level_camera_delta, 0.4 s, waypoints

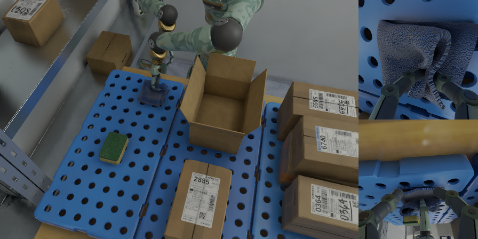R -59 763 773, -13 86 -50, 96 0 -26, 30, tips 0 -21 97, 0 20 97. L -86 781 663, -12 93 -34, 31 36 88, 3, tips 0 16 96, 0 2 97. Camera 855, 0 83 56, 100 0 0

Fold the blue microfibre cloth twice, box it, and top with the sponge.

R500500500500500500501t500500500i500500500 L502507507498499501512t500499500i500483500
